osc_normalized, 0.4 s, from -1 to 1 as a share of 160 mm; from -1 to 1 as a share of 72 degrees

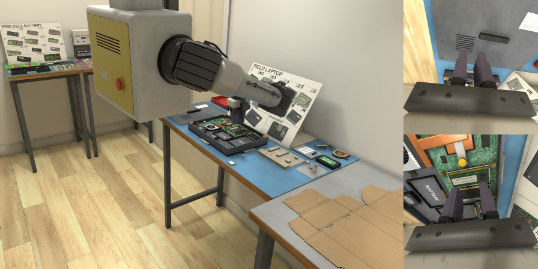R 513 71 70, 0 -2 -100, 100 -9 0, 30. L 439 392 125, 0 0 -100, 100 -8 0, 15. Base. Camera -433 -840 624, 57 70 -44, 79 -62 3

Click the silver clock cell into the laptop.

[0.001, -0.005, 0.048, 0.000, 0.000, 0.000, 0.36, 0.000, 0.000, 0.000, 0.000, 0.000, 0.000, 0.68, 0.000, 0.000, 0.000]
